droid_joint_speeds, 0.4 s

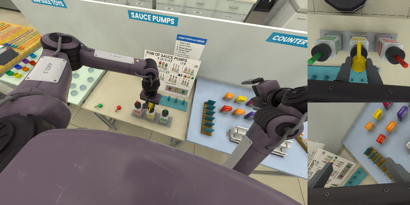R joints 6 -2 9 135 18 -101 23, 494 -290 1192, 64 0 -77, -58 -65 -49, 110. L joints 85 36 -109 102 -69 -9 -27, 431 141 970, 0 0 -100, 5 100 0, 28. Torso joints 889. Base. Camera 119 21 1583, 47 16 -87, 31 -95 0

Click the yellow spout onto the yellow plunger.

[0.00, 0.00, 0.00, 0.00, 0.00, 0.00, 0.00, 0.00, 0.00, 0.01, 0.00, 0.00, 0.00, 0.00, -0.01, 0.57, 0.000, 0.000, 0.000, 0.000]
